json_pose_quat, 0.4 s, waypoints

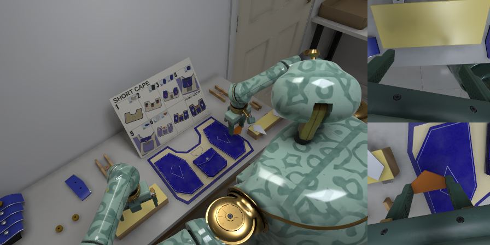R 420 -173 878, 0 -1 -100, -1 100 -1, 55. L 371 358 915, -1 0 -100, -27 -96 0, 110. Base. Camera -51 420 1746, 56 -38 -74, -63 -78 -8
{"right": {"position": [0.420, -0.173, 0.878], "rotation": [0.000, 0.003, -1.000, 0.004], "gripper": 0.055}, "left": {"position": [0.371, 0.358, 0.915], "rotation": [0.001, -0.990, 0.138, 0.006], "gripper": 0.110}, "base": [0.000, 0.000, 0.000]}

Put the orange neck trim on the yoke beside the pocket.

{"right": {"position": [0.472, -0.027, 0.866], "rotation": [0.001, 0.003, -1.000, -0.002], "gripper": 0.050}, "left": {"rotation": [0.000, -0.990, 0.139, 0.006]}}
